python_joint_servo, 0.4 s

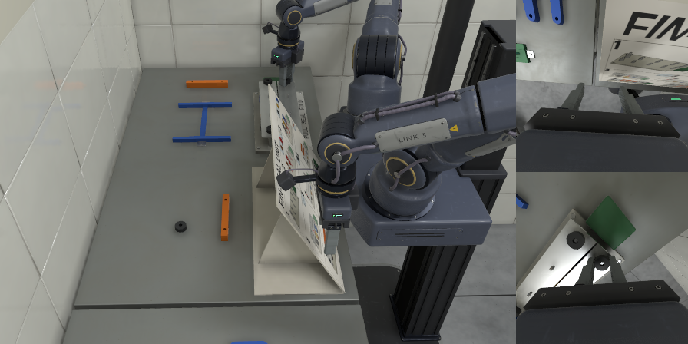R joints 107 54 91 123 -79 77 57, 271 -431 933, 0 0 -100, -65 -76 0, 27. L joints -48 -22 -55 132 -42 66 14, 251 327 1044, 0 0 -100, 0 -100 0, 65. Torso joints 582. Base. Camera 405 976 1759, -2 -76 -65, -100 3 0
right.servo_j([1.871, 0.951, 1.584, 2.147, -1.385, 1.341, 0.996])
right.gripper.move(0.027)
left.servo_j([-0.836, -0.381, -0.963, 2.304, -0.734, 1.148, 0.247])
left.gripper.move(0.065)
torso.move(0.582)
base.move(0.000, 0.000, 0.000)

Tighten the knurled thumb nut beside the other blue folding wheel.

right.servo_j([1.870, 0.886, 1.544, 2.145, -1.345, 1.279, 1.837])
right.gripper.move(0.000)
left.servo_j([-0.836, -0.382, -0.961, 2.303, -0.734, 1.150, 0.248])
